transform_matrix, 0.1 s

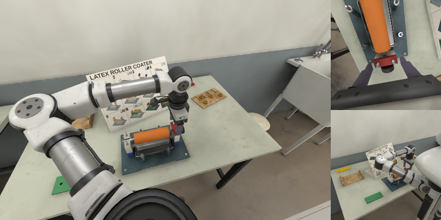R 579 -157 134, 0 0 -100, 100 0 0, 76. Base. Head -15 45. Camera 248 -22 580, 68 -19 -71, -27 -96 0
matrix: 0.002 1.000 0.004 0.579 1.000 -0.002 -0.005 -0.157 -0.005 0.004 -1.000 0.134; gripper: 0.076
base: 0.000 0.000 0.000
head: -0.268 0.788

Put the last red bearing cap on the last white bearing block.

matrix: 0.062 0.998 -0.004 0.600 0.998 -0.062 -0.003 -0.161 -0.003 -0.004 -1.000 0.153; gripper: 0.084
